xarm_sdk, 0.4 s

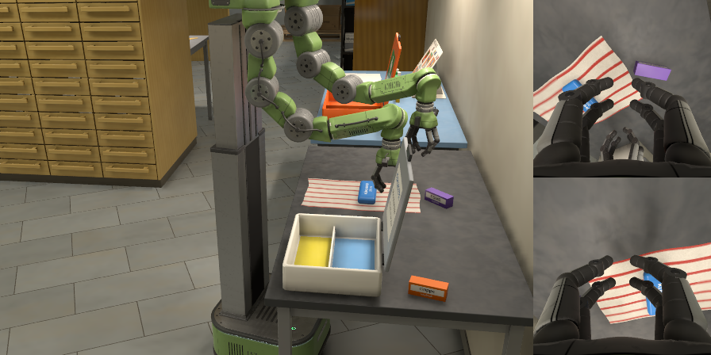R 488 -107 102, 0 -1 -100, -100 2 0, 23, tips 19 -20 145, 18 19 145, -18 19 145, -18 -18 145. L 565 81 181, 0 0 -100, 91 -40 0, 25, tips 18 21 146, 18 -20 147, -18 -20 147, -18 20 147. Base. Camera 790 -1925 939, -35 85 -40, 93 37 -3
right.set_servo_cartesian([487.6, -106.8, 101.9, 180.0, -0.3, -90.9])
right.set_gripper_position(152)
right.move_thumb(18.6, -19.7, 145.4)
right.move_index(18.4, 19.0, 145.2)
right.move_middle(-18.4, 18.6, 145.0)
right.move_ring(-18.4, -18.2, 145.0)
left.set_servo_cartesian([565.1, 80.7, 181.1, 180.0, 0.0, 66.2])
left.set_gripper_position(167)
left.move_thumb(18.4, 20.5, 146.5)
left.move_index(18.4, -20.2, 146.7)
left.move_middle(-18.4, -20.2, 146.7)
left.move_ring(-18.4, 20.2, 146.7)
base.move(0.0, 0.0, 0.0)

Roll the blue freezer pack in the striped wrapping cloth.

right.set_servo_cartesian([544.1, -48.9, 106.2, 180.0, -0.3, -81.9])
right.set_gripper_position(145)
right.move_thumb(18.6, -20.2, 146.5)
right.move_index(18.4, 20.6, 146.5)
right.move_middle(-18.4, 20.7, 146.3)
right.move_ring(-18.4, -20.3, 146.3)
left.set_servo_cartesian([537.2, 128.2, 122.1, 179.8, 0.1, 95.5])
left.set_gripper_position(168)
left.move_thumb(18.4, 20.3, 146.4)
left.move_index(18.4, -20.7, 147.0)
left.move_middle(-18.4, -20.7, 147.0)
left.move_ring(-18.4, 20.7, 147.0)
